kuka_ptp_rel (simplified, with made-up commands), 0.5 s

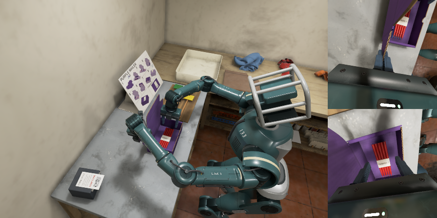R joints 93 17 -81 81 -89 100 -25, 500 -46 893, 1 0 -100, -100 2 -1, 70. L joints 97 27 -78 57 -77 97 -57, 588 156 946, -2 -32 -95, -100 2 2, 2. Torso joints 250. Base. Camera 297 771 1803, 21 -70 -69, -95 -31 3

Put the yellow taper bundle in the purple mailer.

R: PTP_REL {A1 0.13, A2 23.24, A3 0.58, A4 11.52, A5 1.80, A6 1.52, A7 18.89}
L: PTP_REL {A1 -0.06, A2 0.03, A3 -0.02, A4 0.07, A5 -0.02, A6 -0.06, A7 0.02}
L: GRIP(0.2)
